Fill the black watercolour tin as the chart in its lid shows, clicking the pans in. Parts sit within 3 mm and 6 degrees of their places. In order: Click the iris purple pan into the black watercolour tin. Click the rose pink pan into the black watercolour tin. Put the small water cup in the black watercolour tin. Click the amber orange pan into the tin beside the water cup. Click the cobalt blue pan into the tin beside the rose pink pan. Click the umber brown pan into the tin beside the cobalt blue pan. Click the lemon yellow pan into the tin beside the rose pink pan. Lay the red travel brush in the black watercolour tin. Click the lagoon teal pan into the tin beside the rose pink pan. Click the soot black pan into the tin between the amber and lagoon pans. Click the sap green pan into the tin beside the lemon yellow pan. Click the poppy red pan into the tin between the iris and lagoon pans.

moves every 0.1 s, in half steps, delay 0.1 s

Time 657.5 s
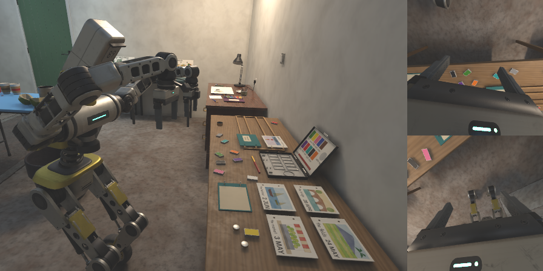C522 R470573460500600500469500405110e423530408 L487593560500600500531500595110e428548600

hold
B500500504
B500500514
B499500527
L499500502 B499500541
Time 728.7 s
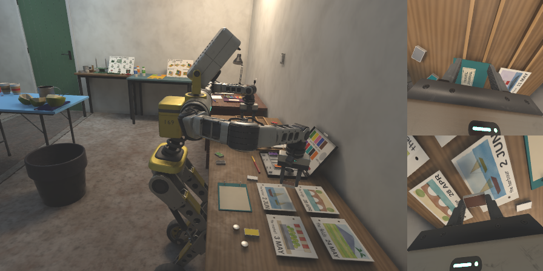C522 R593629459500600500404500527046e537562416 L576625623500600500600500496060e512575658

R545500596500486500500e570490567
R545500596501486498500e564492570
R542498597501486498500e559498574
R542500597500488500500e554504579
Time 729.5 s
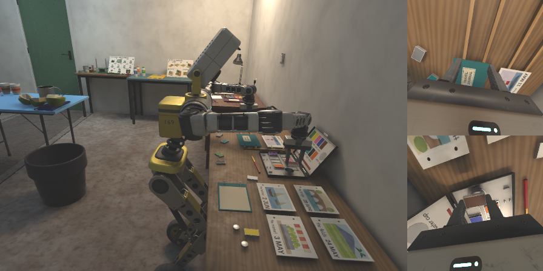C522 R612630502500600500400500508046e562563452 L576625623500600500600500496060e512575658

R536524580500492500500
R525534553500494500500
R512538527
R505530507501500498500
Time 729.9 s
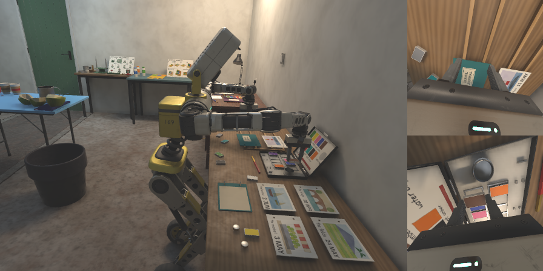C522 R617636515499600500400499504046e566569466 L576625623500600500600500496060e512575658

R502518501
R501510498
R501506498
hold
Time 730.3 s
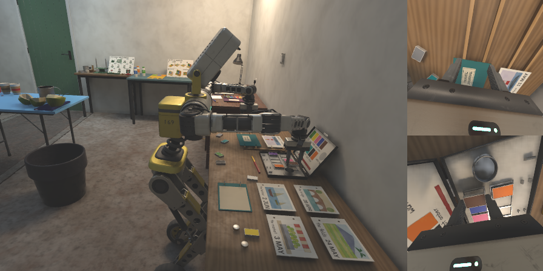C522 R618639515500600500400500504046e566570466 L576625623500600500600500496060e512575658

hold
hold
R500510500
R501520503
R501522503
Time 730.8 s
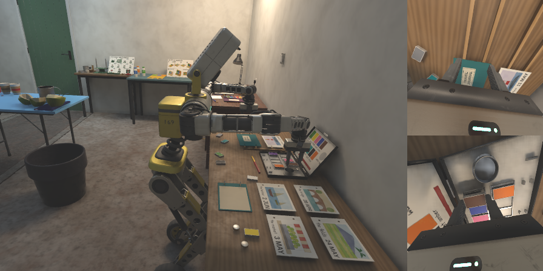C522 R618641515500600500400500504046e566572467 L576625623500600500600500496060e512575658

R500516500
R500516500
R500518500
R500526500
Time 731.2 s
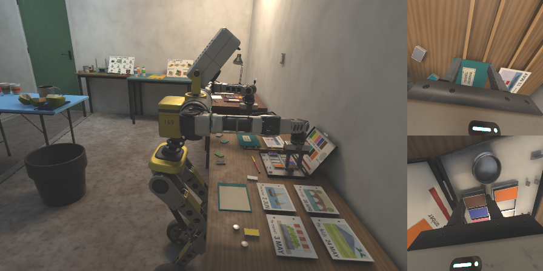C522 R618644515501600500400501504046e566573467 L575625623500600500600500496060e512575658

R500534500
R501534498
hold
R501526498
R500516500
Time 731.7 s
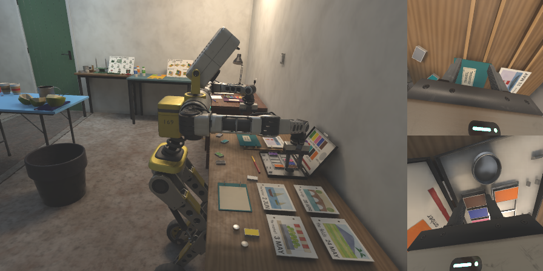C522 R618644515500600500400500504046e566574467 L575625623500600500600500496060e512575658

R500506500
R500500500
hold
R500498500
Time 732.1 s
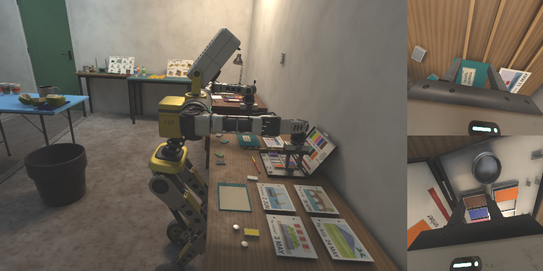C522 R618644515500600500400500504046e566573467 L576625623500600500600500496060e512575658

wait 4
R500496500
hold
hold
hold
R501496498500500500510
R501496498500500500507
hold
hold
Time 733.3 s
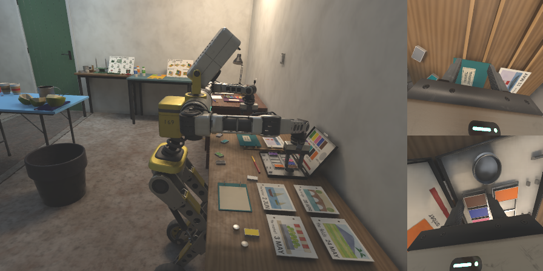C522 R618643515500600500400500504053e566573467 L576625623500600500600500496060e512575658

R498488499
R498464499
R487448481
R467448452
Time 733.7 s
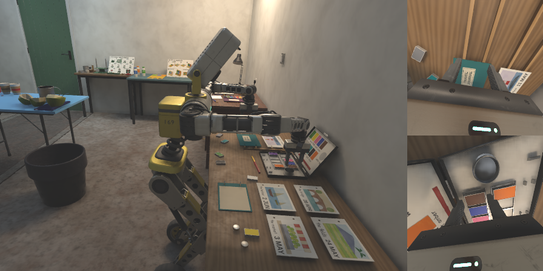C522 R617638514500600500400500504053e566569464 L576625623500600500600500496060e512575658

R453460425
R446480412
R444496409e457478400
R442502408499502502500
